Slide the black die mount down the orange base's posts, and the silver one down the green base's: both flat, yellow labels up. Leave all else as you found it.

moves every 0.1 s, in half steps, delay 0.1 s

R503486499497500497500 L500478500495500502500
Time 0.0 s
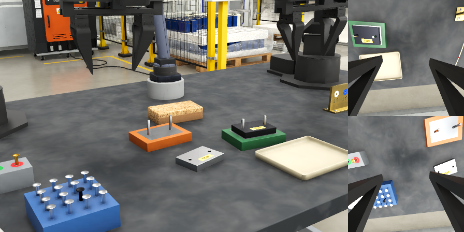C519 R476536410499600500592501540066 L563538444500600501592499539066

R516488503498490495500 L508474508
R537494510496476494500 L524464519492500503500
R560500517496462489500 L544462539489500504500
R572504525494454489500 L566454555
R577504529495452487500 L577454568
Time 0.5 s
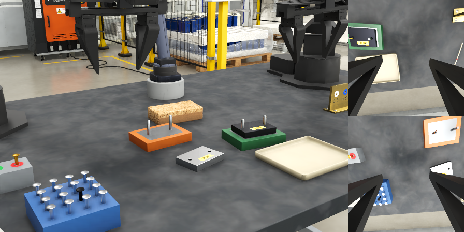C519 R479536412500600500588500548066 L565539447501600502592498539066

R575502533495450487500 L585458576
R573502532497450488500 L582462577
R572500531497450488500 L576466572
R570498530497452488500 L563470562
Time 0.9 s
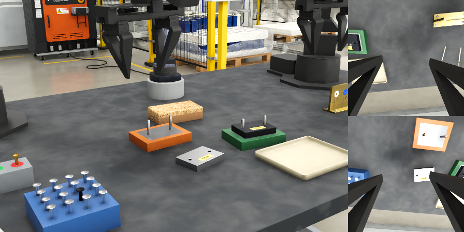C519 R490538416505600499572497570066 L577537457500600501592500539066

R570498530495452487500 L550472550
R569498532495452487500 L535474535
R571498533495452487500 L521474522493500501500
R569498532495452487500
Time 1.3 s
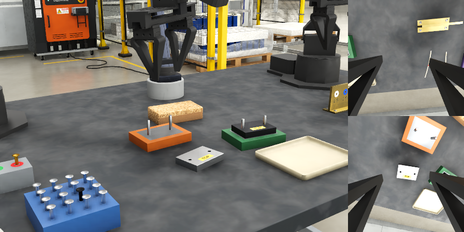C519 R499540421510600499550496586066 L585536465500600500592500539066

R569498532495452487500 L506476507
R569500532495450487500
R571502533497450488500
R571502533497452488500
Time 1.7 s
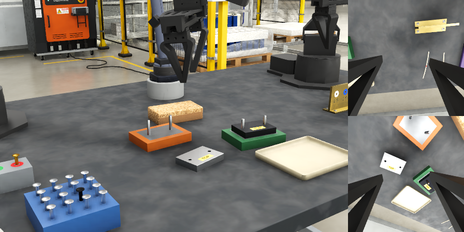C519 R508542426514599501526496597066 L586536466500600500592500539066

R572502531497452488500
R572502531495452487500
R569500532497452488500
R566500533497452488500
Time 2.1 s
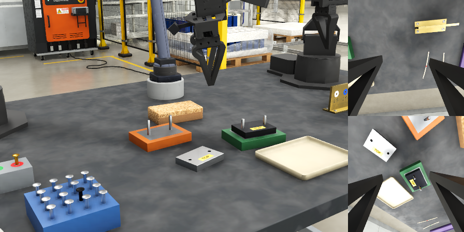C519 R518544430518598503499497600066 L586536466500600501592500539066

R566502535497452488500
R561514531496454489500
R555532528496460489500
R541546522499472493500
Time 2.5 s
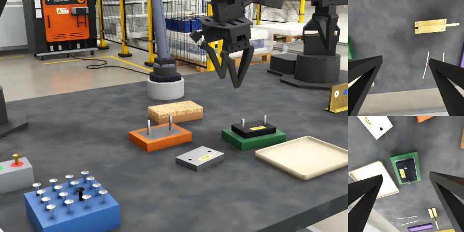C519 R527547435521597507473499596066 L586536466500600501592500539066

R524554515500484496500
R511542509
hold
hold
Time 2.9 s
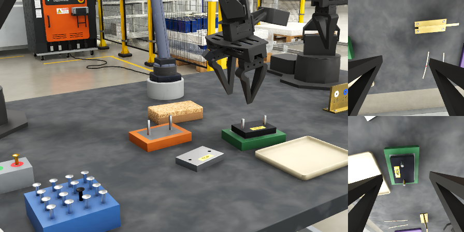C519 R532555437522597509461500592066 L586536466500600501592500539066

R503498503
R503494503501500498497
R512500503500500496500
R525510502498500495500
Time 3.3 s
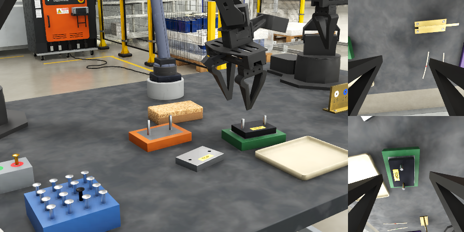C519 R531557438521597509461500592064 L586536467500600501592500539066

R538522503496500494500
R545530502
R538536503495500496500
R523540503497500497500
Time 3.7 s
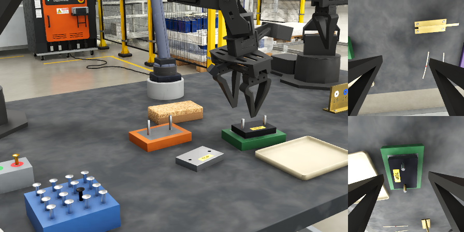C519 R534562438522597508461501592063 L586536467500600501592500539066

R512536503
R508528501499500497500
R504520500
hold
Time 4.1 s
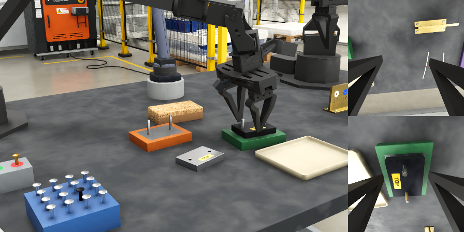C519 R537569438522597507462502592063 L586536467500600501592500539066

hold
R504494500499500497500
hold
R504492500499500497478
hold
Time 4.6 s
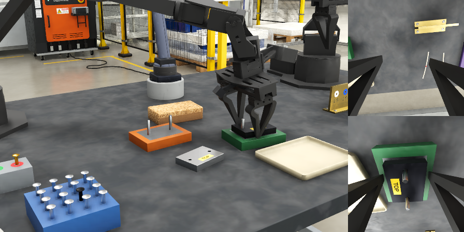C519 R537571438521598507462502592063 L586536467500600501592500539066

hold
hold
hold
hold
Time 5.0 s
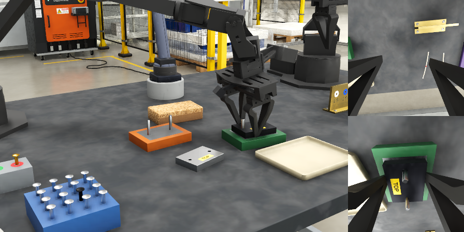C519 R537571438521597507462502592050 L586536467500600501592500539066

R515446500498500488500
R525406498497500481500
R525394498496500479500
R525392498
R522398499
hold
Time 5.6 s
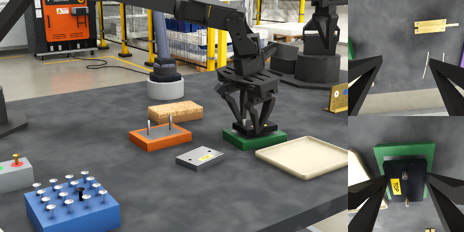C519 R537570438522597507461502592050 L586536467500600501592500539066

hold
hold
R520396498
R520388500
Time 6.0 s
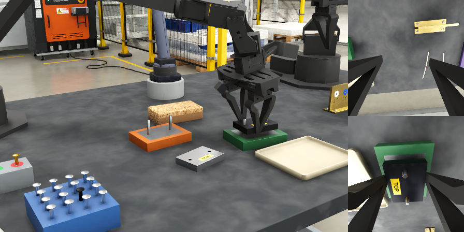C519 R537569438522597507461502592050 L586536467500600501592500539066

R518384499
R515382500
R513384499
R513386499
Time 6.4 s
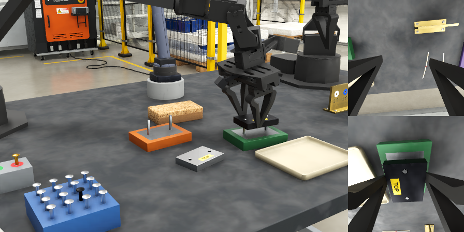C519 R538566438522597507461502592050 L586536467500600501592500539066

R511388500
R511390500
R511392500
R512394498
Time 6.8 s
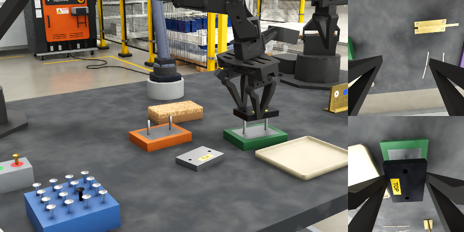C519 R537562438523597507461503592050 L586536467500600501592500539066

R512400498
hold
hold
R510412498
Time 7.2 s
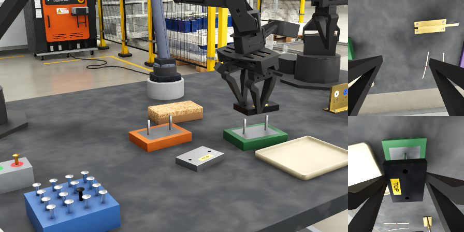C519 R537560438523597507461503592050 L586536467500600501592500539066

hold
R510410498
R507402494
R501394492496502483500
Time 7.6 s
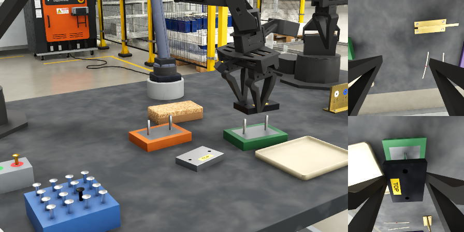C519 R537559438523597507461503592050 L586536467500600501592500539066

R491396492496500483500
R479404493496498483500
R459418495496494485500
R439428495497492486500
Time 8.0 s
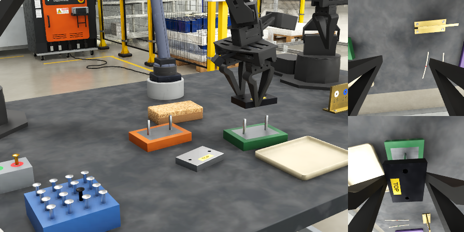C519 R536556437523597507461503592050 L586536467500600501592500539066

R415432494497490486500
R396436494497490486500
R380440496495488487500
R373444497495488487500
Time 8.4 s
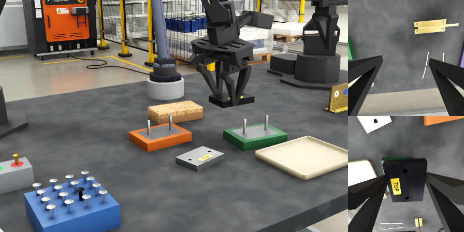C519 R523556437522597508456503590050 L586536467500600501592500539066

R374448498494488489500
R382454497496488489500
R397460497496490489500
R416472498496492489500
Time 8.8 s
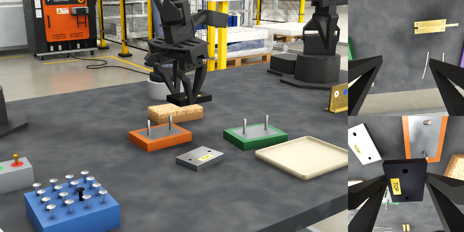C519 R503555437521597508449504586050 L586536467500600501592500539066

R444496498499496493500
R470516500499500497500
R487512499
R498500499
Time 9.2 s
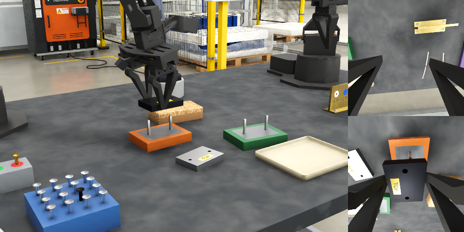C519 R492558437519598509446503584050 L586536467500600501592500539066

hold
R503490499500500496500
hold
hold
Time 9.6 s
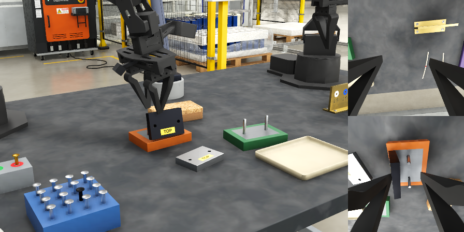C519 R491560437520598509446503584041 L586536467500600501592500539066

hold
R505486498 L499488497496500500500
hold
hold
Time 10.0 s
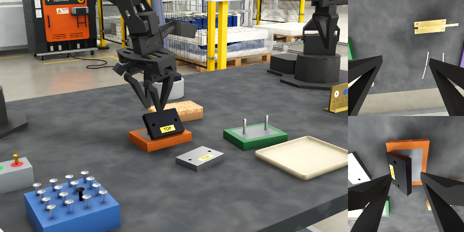C519 R491560437520598509446503584041 L586536467500600501592500539066

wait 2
R505486493509500504521
R507488490520498515500
R508492486529498523500
R509496484534498528500
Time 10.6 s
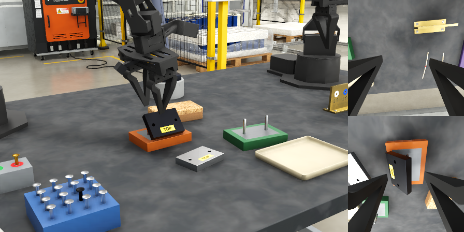C519 R491559437515598515445496584057 L586536467500600501592500539066

R508498486536500528500
R508498486536500528500
R511502485536500527500
R511504485536498527500
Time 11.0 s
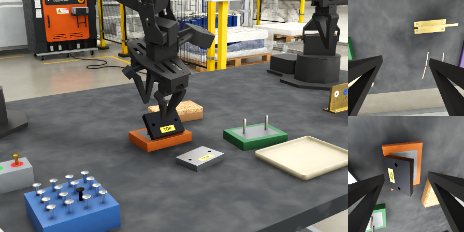C519 R492560435499594533448471580062 L586536467500600501592500539066

R511504485536498527500
R510504487537500529500
R509504489537500529500
R509504489536500528500
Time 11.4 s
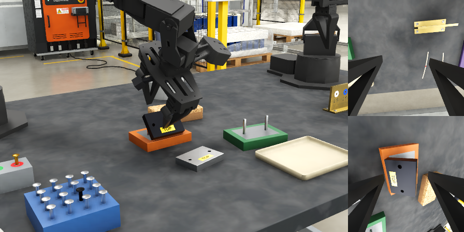C519 R492562433484585550454448572062 L586536467500600501592500539066

R509502489535500526500
R509500489534500523500
R506498492523500517500
R505494493
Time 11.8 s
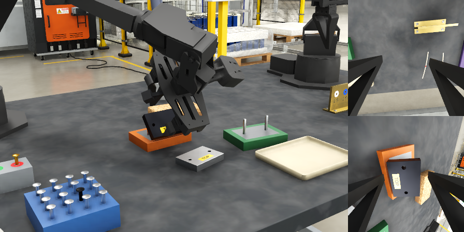C519 R493564432471571565463429561062 L586536467500600501592500539066

hold
hold
R509474504500500491497
R510464511499498487500
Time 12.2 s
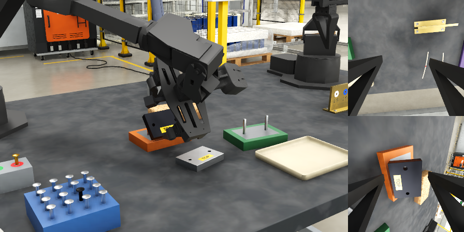C519 R493565432469567567466426558062 L586536467500600500592500539066

R513462516498498484500
R514462519
hold
R512460507
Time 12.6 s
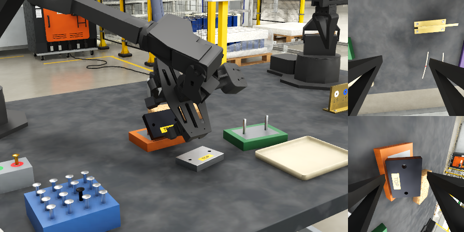C519 R494565434470567568464426557059 L586536467500600500592500539066

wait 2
R509464504
R508466506
R508470508
R506472507496498489500
